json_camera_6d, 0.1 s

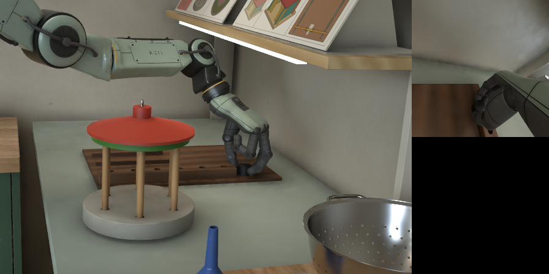R 87 63 1395, -5 97 25, 91 15 -39, 23, tips 19 34 149, 31 75 150, 8 77 149, -13 49 73. Base. Camera 436, 5 -97 -25
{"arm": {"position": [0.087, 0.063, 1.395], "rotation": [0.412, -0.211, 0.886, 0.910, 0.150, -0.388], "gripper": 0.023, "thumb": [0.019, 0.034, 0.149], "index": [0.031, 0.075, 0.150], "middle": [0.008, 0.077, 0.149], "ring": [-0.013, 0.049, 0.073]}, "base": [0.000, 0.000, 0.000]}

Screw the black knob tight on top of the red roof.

{"arm": {"position": [0.086, 0.059, 1.394], "rotation": [0.413, -0.217, 0.885, 0.910, 0.143, -0.389], "gripper": 0.008, "thumb": [0.021, 0.047, 0.146], "index": [0.030, 0.068, 0.148], "middle": [0.008, 0.073, 0.147], "ring": [-0.013, 0.050, 0.070]}, "base": [0.000, 0.000, 0.000]}
